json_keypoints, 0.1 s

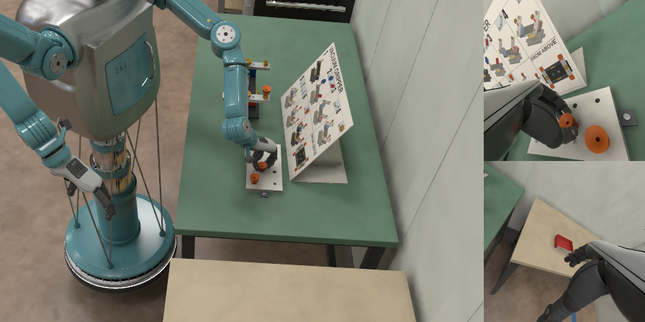R 338 -455 1153, 0 0 -100, 100 0 0, 96, tips 15 -12 123, 21 106 124, 4 106 125. L 549 99 895, 0 0 -100, -53 -85 0, 22, tips 15 -29 123, 21 -65 125, 4 -66 125. Base. Camera 973 -1061 2198, -27 63 -72, 88 47 8
{"right": {"points": [338.4, -455.4, 1273.0, 280.5, -455.3, 1153.0, 396.5, -455.2, 1153.1], "thumb": [15.0, -12.0, 123.1], "index": [21.2, 105.6, 124.3], "middle": [4.0, 106.3, 125.3]}, "left": {"points": [548.4, 98.8, 1014.8, 537.8, 81.5, 894.7, 559.8, 116.9, 894.9], "thumb": [15.3, -29.0, 123.3], "index": [21.1, -65.0, 124.6], "middle": [3.8, -66.3, 124.8]}, "base": [0.0, 0.0, 0.000]}

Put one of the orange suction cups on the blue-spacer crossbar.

{"right": {"points": [338.3, -455.3, 1273.1, 280.4, -455.2, 1153.1, 396.4, -455.2, 1153.2]}, "left": {"points": [545.7, 105.0, 1042.4, 539.1, 93.9, 922.3, 553.2, 116.7, 922.4], "thumb": [17.4, -49.6, 116.8], "index": [20.3, -51.6, 120.6], "middle": [4.6, -58.6, 122.5]}, "base": [0.0, -0.1, 0.000]}
